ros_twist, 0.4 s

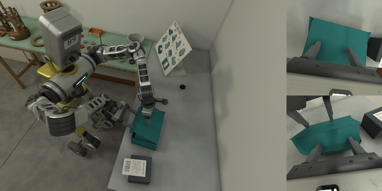R 462 -9 116, 84 15 -53, 18 -98 0, 80. L 542 47 139, 21 4 -98, 18 -98 0, 80. Base. Camera 656 -396 907, -23 57 -79, 89 45 7

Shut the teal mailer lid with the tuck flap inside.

right_twist: {linear: {x: -0.007, y: 0.001, z: 0.012}, angular: {x: 0.00, y: 0.00, z: 0.00}}
right_gripper: {position: 0.080}
left_twist: {linear: {x: 0.085, y: 0.015, z: -0.061}, angular: {x: 0.00, y: 0.00, z: 0.00}}
left_gripper: {position: 0.080}
cmd_vel: {linear: {x: 0.000, y: 0.000}, angular: {z: 0.000}}
